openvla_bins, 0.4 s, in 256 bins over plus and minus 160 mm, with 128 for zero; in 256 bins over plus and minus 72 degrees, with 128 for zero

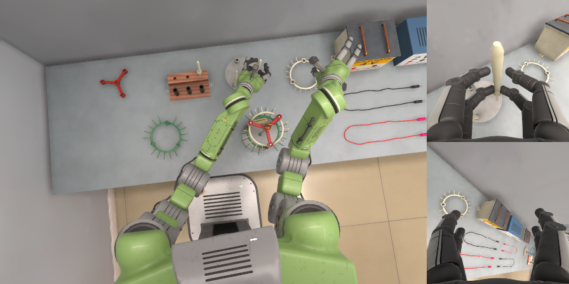R 396 -269 975, 35 -64 69, 51 -48 -71, 126, tips 18 -74 147, 18 74 147, -18 74 147, -18 -74 147. L 179 -295 1180, 40 -67 63, 88 47 -7, 25, tips 18 20 147, 18 -21 147, -18 -11 144, -18 11 143. Base. Camera 1345, -2 -11 -99

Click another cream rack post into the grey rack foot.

128 128 128 128 128 128 255 128 128 128 128 128 128 128 128 128 128 128 128 143 107 164 127 128 127 51 128 128 128 128 128 128 128 128 128 128 128 128 128 128 128
